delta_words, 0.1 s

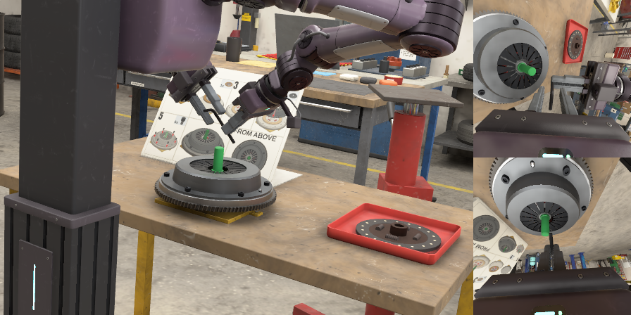R 11 308 1485, -59 71 39, -55 0 -84, 6. L -26 283 1499, 59 71 -38, 59 -71 -38, 30. Base. Camera 1296, 2 24 97, 100 -9 0

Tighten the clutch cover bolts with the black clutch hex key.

R near 1 close 6 L right 2 down 2 near 2 tipaway 0 B500500500
